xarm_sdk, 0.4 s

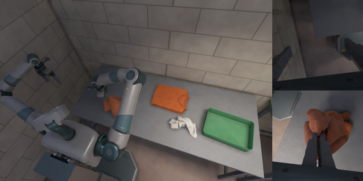R 453 53 308, 0 0 -100, 94 34 0, 5. L 422 512 442, 0 0 -100, 0 -100 0, 128. Base. Camera -42 -505 1342, 52 27 -81, 33 -94 -10
right.set_servo_cartesian([452.8, 52.5, 307.6, 179.9, -0.2, 110.0])
right.set_gripper_position(30)
left.set_servo_cartesian([421.7, 512.2, 441.8, 179.9, 0.1, 0.0])
left.set_gripper_position(850)
base.move(0.0, 0.0, 0.0)

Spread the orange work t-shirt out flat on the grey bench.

right.set_servo_cartesian([451.9, 52.5, 356.3, 179.9, -0.2, 110.0])
right.set_gripper_position(0)
left.set_servo_cartesian([421.5, 512.2, 490.3, 180.0, 0.1, 0.0])
base.move(0.0, -0.1, 0.0)
